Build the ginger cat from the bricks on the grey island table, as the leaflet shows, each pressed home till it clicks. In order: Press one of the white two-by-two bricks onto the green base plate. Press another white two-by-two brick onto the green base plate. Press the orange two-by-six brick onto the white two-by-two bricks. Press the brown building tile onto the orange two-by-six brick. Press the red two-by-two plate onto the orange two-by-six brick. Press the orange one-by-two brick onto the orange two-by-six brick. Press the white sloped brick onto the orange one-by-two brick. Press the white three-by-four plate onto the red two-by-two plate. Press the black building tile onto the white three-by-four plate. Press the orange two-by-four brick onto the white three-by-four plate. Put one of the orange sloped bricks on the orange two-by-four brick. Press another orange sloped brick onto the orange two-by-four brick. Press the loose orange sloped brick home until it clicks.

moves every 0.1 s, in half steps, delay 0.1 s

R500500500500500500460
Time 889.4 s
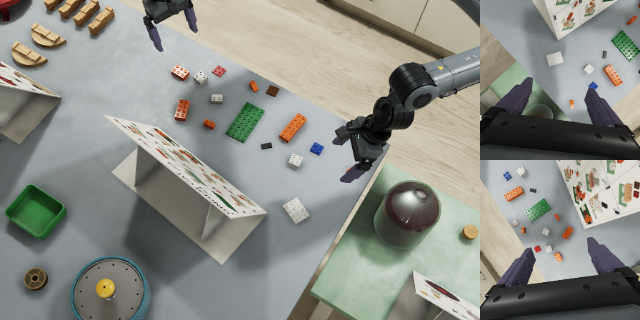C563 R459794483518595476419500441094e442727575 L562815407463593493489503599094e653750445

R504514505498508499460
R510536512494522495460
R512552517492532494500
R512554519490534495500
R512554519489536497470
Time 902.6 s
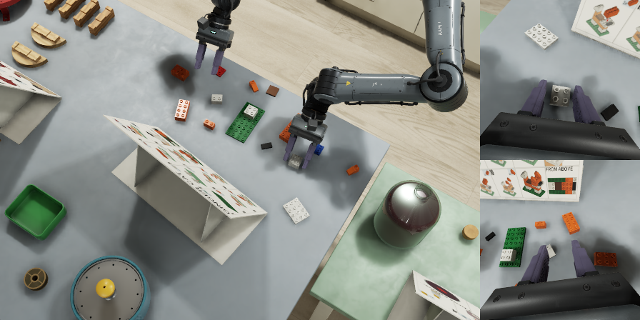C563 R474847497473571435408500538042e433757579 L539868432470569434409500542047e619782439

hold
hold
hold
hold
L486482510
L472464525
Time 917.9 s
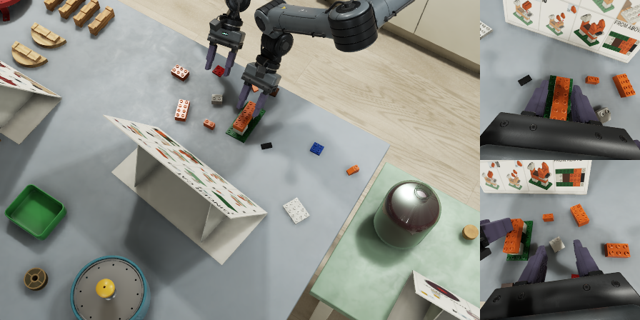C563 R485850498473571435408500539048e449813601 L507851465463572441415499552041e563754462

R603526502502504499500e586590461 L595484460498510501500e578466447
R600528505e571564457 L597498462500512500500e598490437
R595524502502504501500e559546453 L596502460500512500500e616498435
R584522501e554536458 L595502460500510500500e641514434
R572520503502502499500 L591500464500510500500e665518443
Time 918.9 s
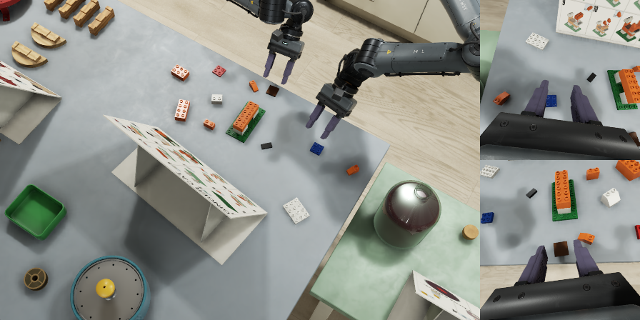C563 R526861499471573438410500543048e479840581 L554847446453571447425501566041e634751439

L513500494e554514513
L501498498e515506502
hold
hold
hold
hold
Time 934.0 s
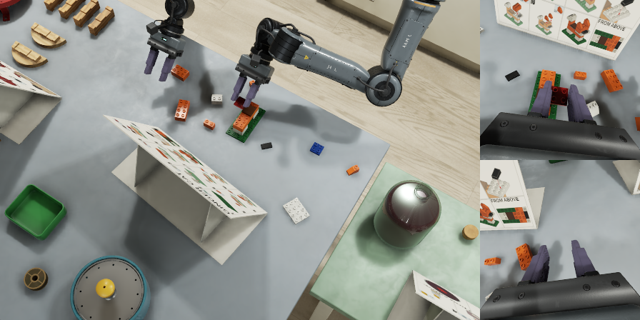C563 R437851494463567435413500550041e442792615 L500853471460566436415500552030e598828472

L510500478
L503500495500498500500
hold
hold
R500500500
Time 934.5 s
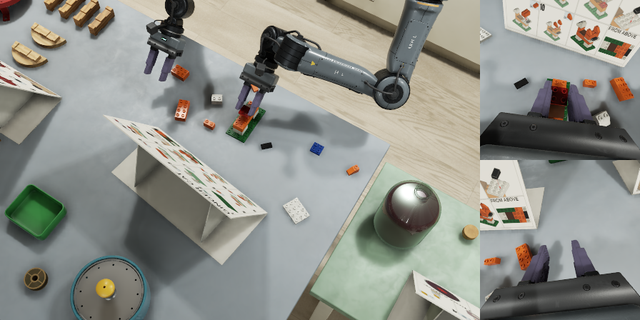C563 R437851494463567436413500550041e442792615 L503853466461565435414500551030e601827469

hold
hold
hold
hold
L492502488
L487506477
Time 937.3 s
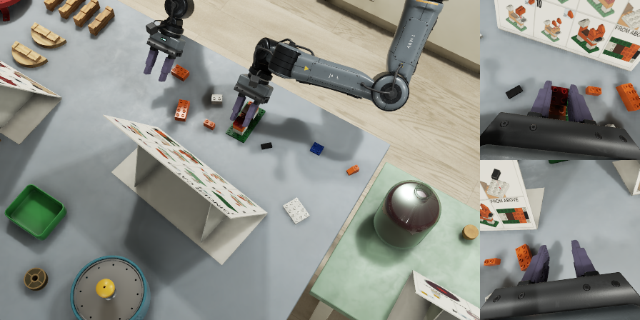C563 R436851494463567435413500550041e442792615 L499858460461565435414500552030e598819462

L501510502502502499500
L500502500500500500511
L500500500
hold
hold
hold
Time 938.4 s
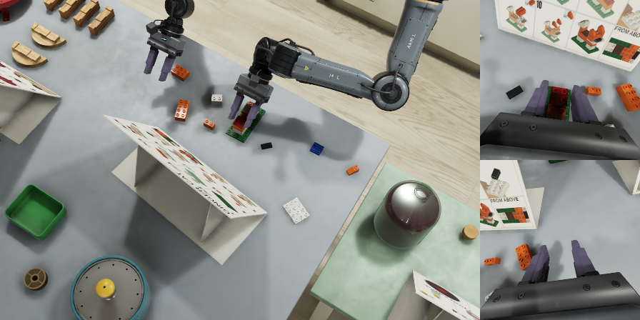C563 R437851494463567435413500550041e442792615 L499857459461565435414500552041e598819462

R546510471 L516460478500504500500
R567514459 L536466453500508500500
R579516451 L548480433500514500500
R585518444 L556490422500518500500e591434428
R584518445 L558494422500518500500
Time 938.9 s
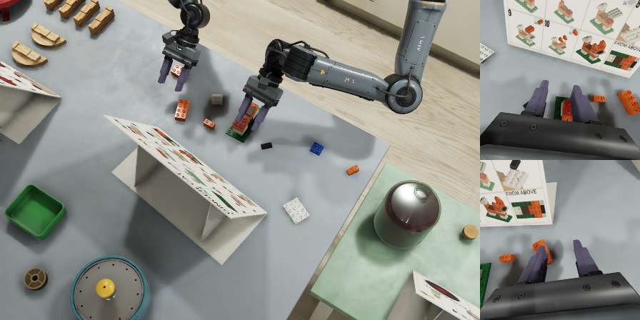C563 R450854486463567436413500550047e444804605 L506849450456565438418500557041e609819459

R579516451 L558498424500518500500
R574516454 L556500424500518500500
R565514459 L556502424500518500500
R554512465 L557500426500518500500
R542508473 L557500426502518501500
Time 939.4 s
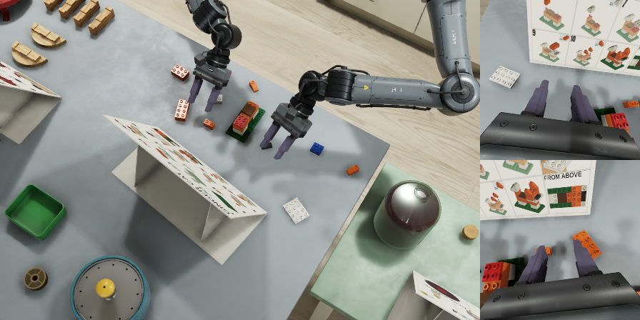C563 R472859472463567436413500550047e451817588 L522848429447565446429501570041e636797446

R531506480 L556500424502516501500
R518504490 L553502427500516500500
L548504433500516500500
L543506443500514500500
L537508451500512500500
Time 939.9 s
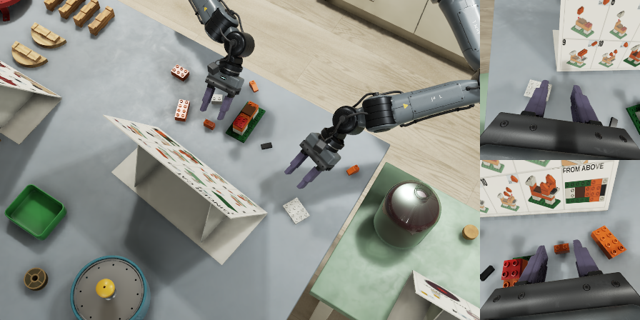C563 R479860468463567436413500550047e452818580 L537849408439566456441500581041e655788448

L527514465500508500500
L517520480500504500500
L508514491500502500500
R500500500
hold
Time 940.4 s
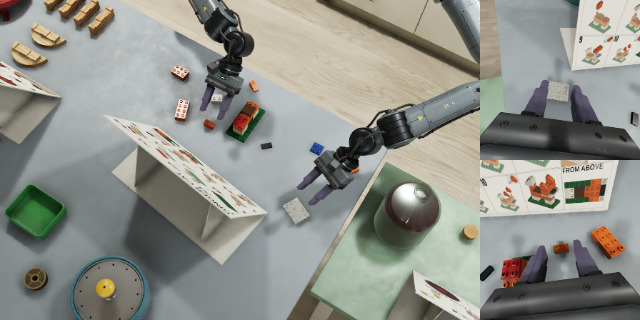C563 R479860468463567435413500550047e452818580 L544852400436566460447500585041e659787450

hold
R495512489
R487522479
R489526476
R491528484
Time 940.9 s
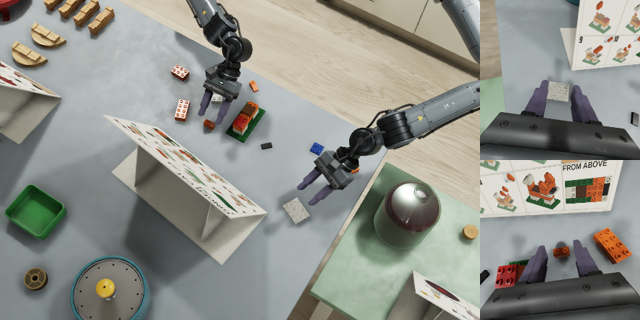C563 R477863465463567435413500550047e452818579 L544852400436566460447500585041e659787450

R495526491
R497520497
R499510498
hold
R500500500
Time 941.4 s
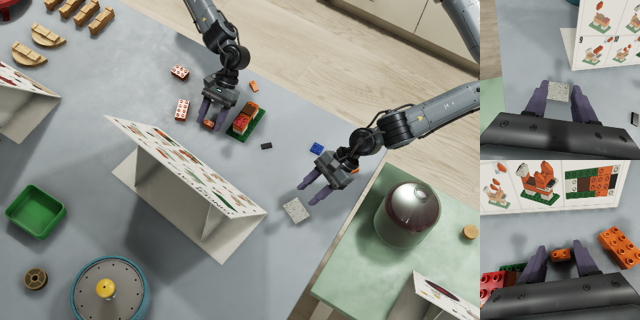C563 R476869463463567435413500550047e452817576 L544852400436566460447500585041e659787450

R500500500500502500472
hold
hold
hold
hold
hold
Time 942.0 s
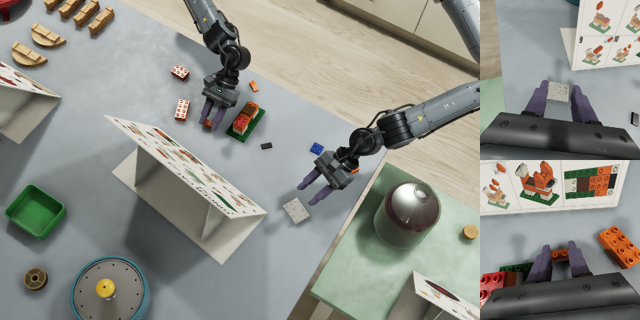C563 R476869463463567436414500550031e452817576 L544852400436566460447500585041e659787450

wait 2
R507476502
R517450507
R534440515
R554438519
R570448524
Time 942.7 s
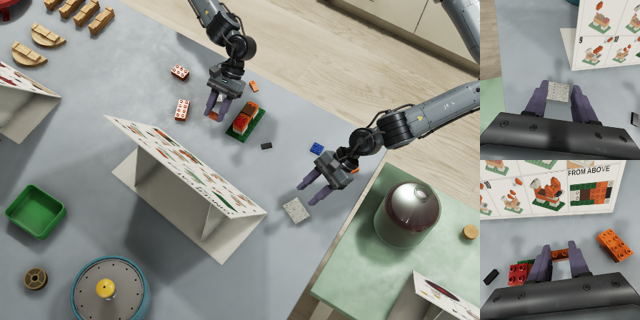C563 R482858465463567436414500550030e454819577 L544852400436566460447500585041e659787450

R578466528500502500500
R575482527
R568494525
R559502522502502499500
R549508516
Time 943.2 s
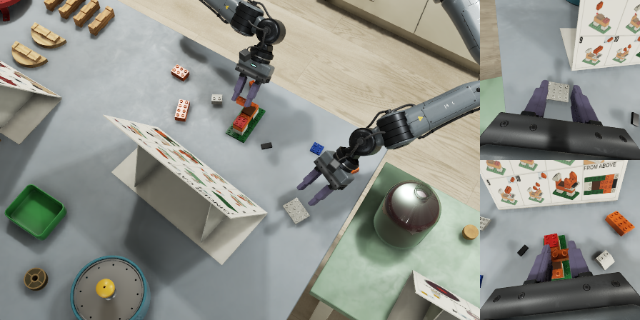C563 R502851473462567436414500551030e457821570 L544852400436566460447500585041e659787450

R533512511
R517514507
R505512503
R502506501
hold
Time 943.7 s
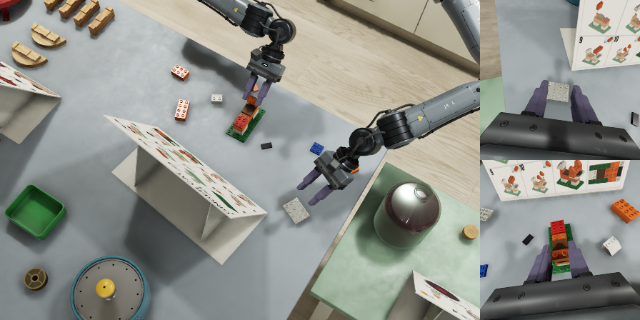C563 R508854475462567437414500552030e458820565 L544852400436566460447500585041e659787450

hold
hold
R500506500
R500510500
R500510500
R500510500
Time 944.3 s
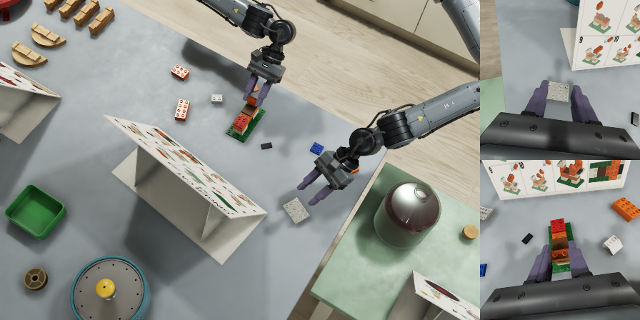C563 R508855475462567437414500552030e457819564 L544852400436566460447500585041e659787450

R500508500
R501508502
R501508502
R501510502502500499500
R501512504
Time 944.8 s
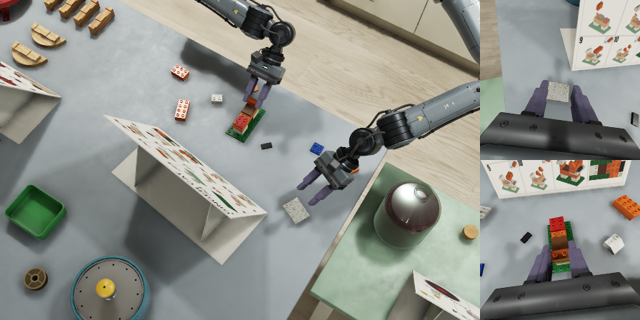C563 R508857475462567437414500552030e457818563 L544852400436566460447500585041e659787450

R501512504502498501500
hold
hold
R501506502502500499500
R500500500500500500511
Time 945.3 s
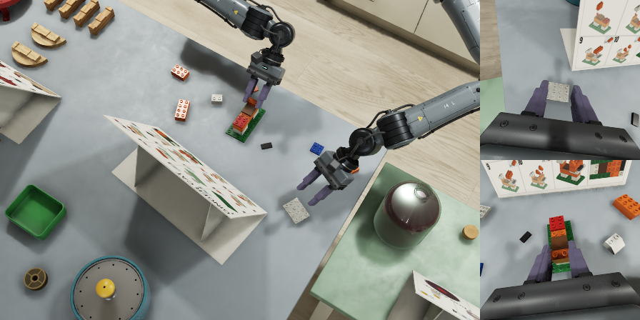C563 R508858475462567436414500551030e456817563 L544852400436566460447500585041e659787450

hold
L500500500
hold
hold
hold
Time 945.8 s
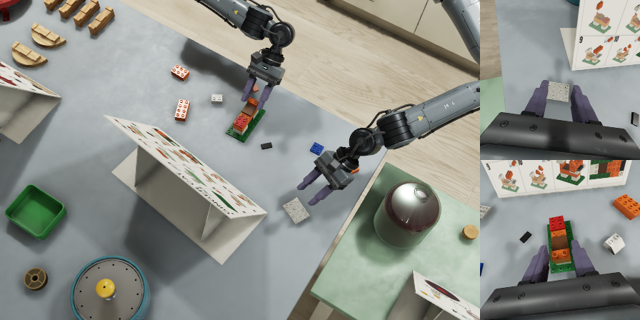C563 R508858475462567436414500551041e456817563 L544852400436566460447500585041e659787450

R500498500
R500490500
R500480500
R496462501
R493450504
R495466504
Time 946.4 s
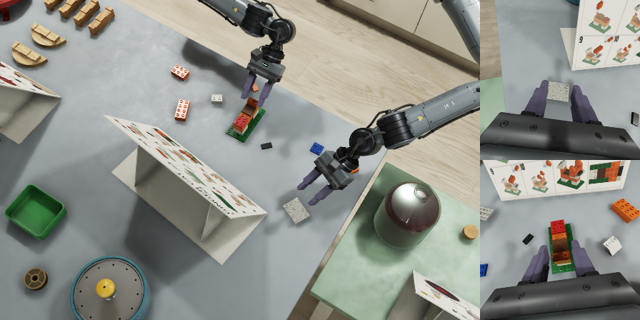C563 R508853475462567436414500551041e458820566 L544852400436566460447500585041e659787450

R498488501e519522509
Re528528508
Re529526506
Re528526504
Re532526503
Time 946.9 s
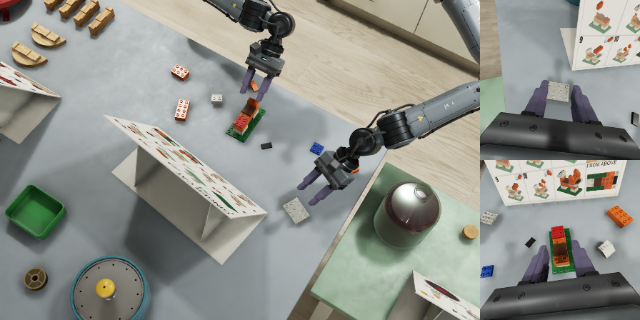C563 R507848475462567436414500551041e464828569 L544852400436566460447500585041e659787450

Re536526501
R500500500500500500506e536526501
R478490511502492499500e521524533
R450474528504480499500e513526582
R434478537502472499500e517524604
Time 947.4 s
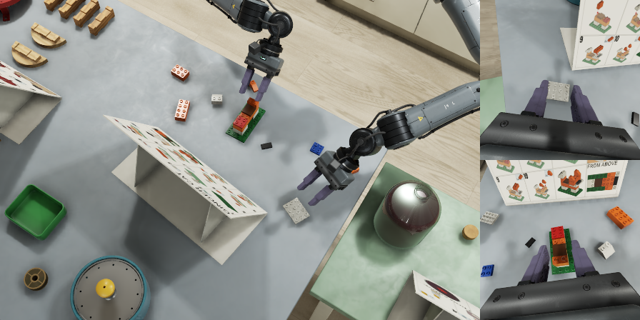C563 R505847476464567435413500549041e472835573 L544852400436566460447500585041e659787450

R437490534502472499500e540528595
R439500531502472499500e554526573
R439520533502470499500e492490576
R439536533502470501500e437456586
R453546523502472501500e455458579
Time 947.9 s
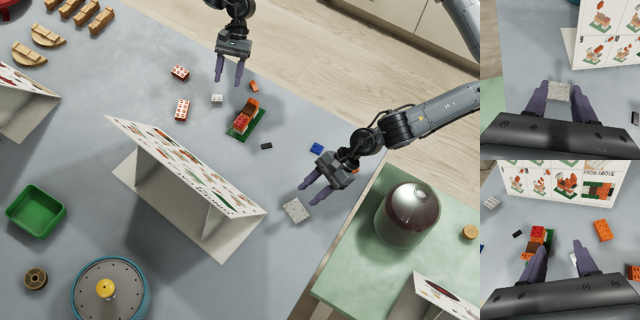C563 R490845485482569430403501526047e479839598 L544852400436566460447500585041e659787450

R480554510502476499500e489478558
R499552502499482498500
R502538499500488500500
R498520501
R498506501
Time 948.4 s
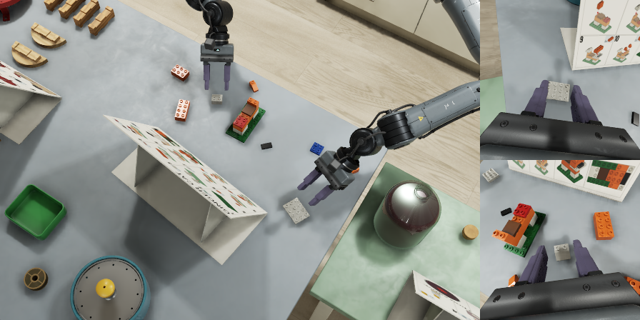C563 R483860489498571429400500502047e473833612 L544852400436566460447500585041e659787450

hold
hold
R500512487
R501524477500502500500
R501526475
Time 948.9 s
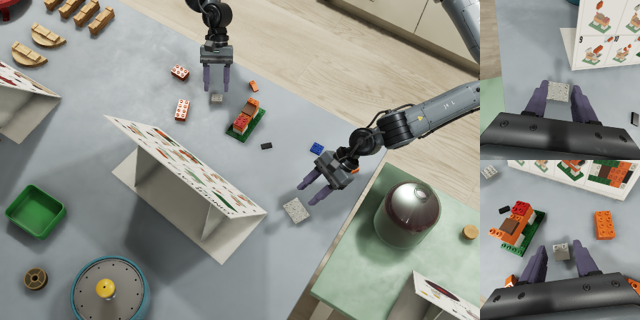C563 R482861488498571429400500502047e474833611 L544852400436566460447500585041e659787450

R500526481
R499524490
R499520496
R499512498
R502504499
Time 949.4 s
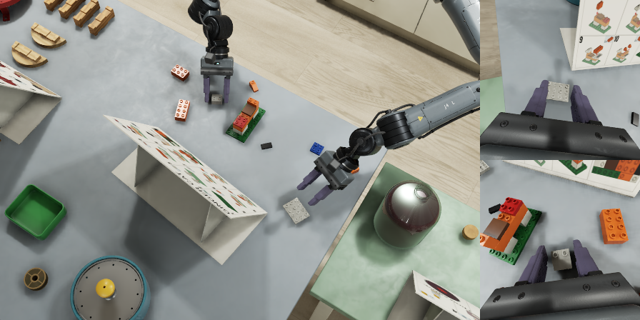C563 R482868484498571429400500503047e477836609 L544852400436566460447500585041e659787450

hold
R500500500500500500472
hold
hold
hold
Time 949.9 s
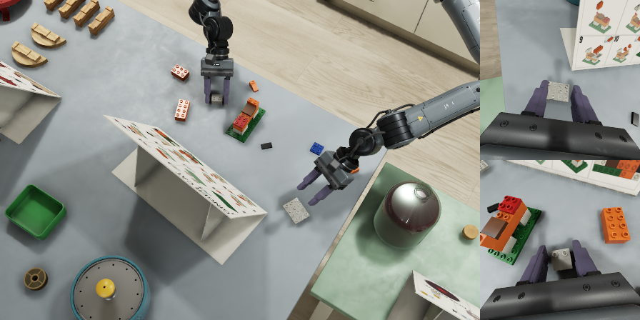C563 R482869484498571429400500503045e477836609 L544852400436566460447500585041e659787450

hold
hold
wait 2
R508470500500506500500e508508491
R518438499500514500500
R534426496500524500500
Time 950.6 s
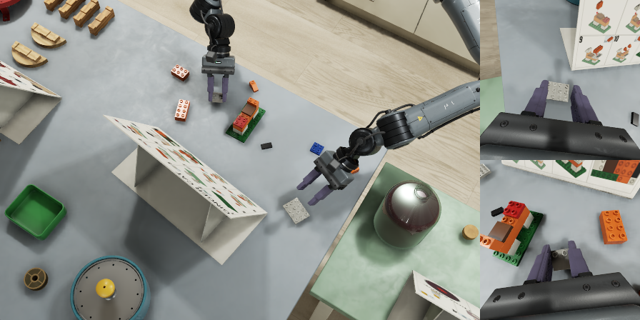C563 R484864484495571429400500506030e478836609 L544852400436566460447500585041e659787450

R546426492500534500500
R556444491500532500500
R558464493500528500500
R555476496500526500500
R553488496500526500500e429452398
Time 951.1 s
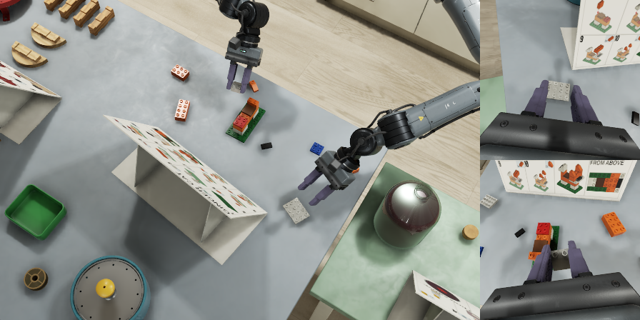C563 R498849482476571433406500534030e474836597 L544852400436566460447500585041e659787450

R563498495502526499500e483482396
R563502495502520499500e510498417
R547504498500512500500e520506444
R523500499500506500500e514504471
R508500500
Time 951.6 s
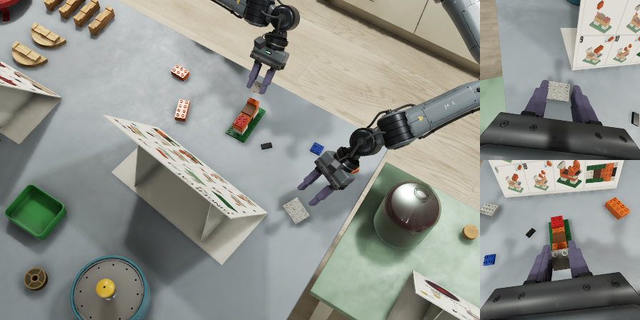C563 R511848481464570439414500551030e465829573 L544852400436566460447500585041e659787450

hold
R502500499500500500500
hold
hold
R492502488
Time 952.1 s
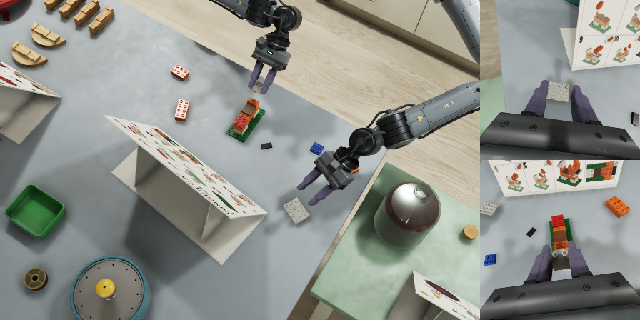C563 R512848481463571439414500551030e466830572 L544852400436566460447500585041e659787450

R487504477
R486504475
R487506479
R490510486
R493510492
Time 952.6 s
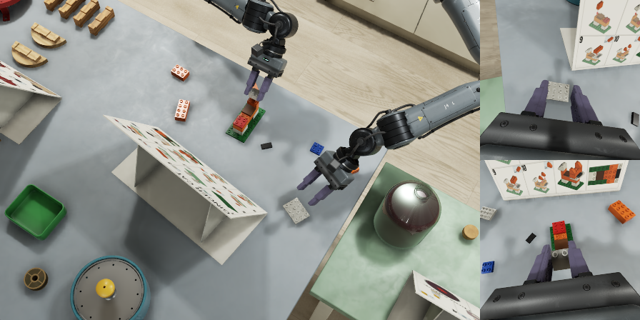C563 R509849476464571439414500551030e467830571 L544852400436566460447500585041e659787450

R497510497
R500510500
R500510500
R500508500
R500508500
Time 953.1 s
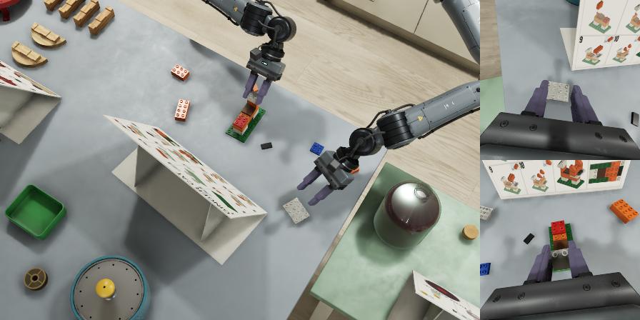C563 R508852475463570439414500551030e465828570 L544852400436566460447500585041e659787450

R501508502
R501510502
R501510504502500499500
hold
hold
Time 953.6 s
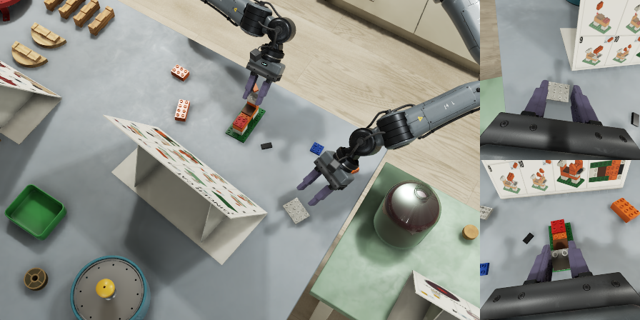C563 R508853475463570439414500551030e464827569 L544852400436566460447500585041e659787450

hold
R501504502
R500500500500500500511
hold
R500498500
hold
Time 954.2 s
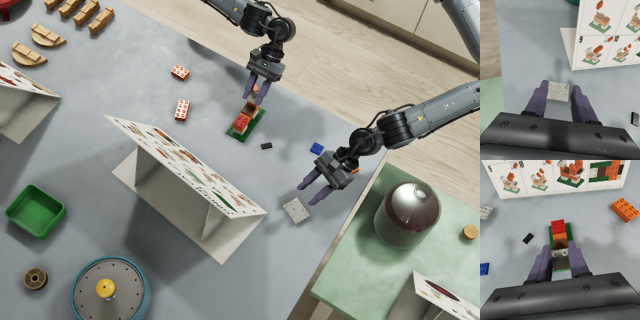C563 R508853475463570439414500551030e464827569 L544852400436566460447500585041e659787450

hold
R500500500
hold
R500492500
R500480500
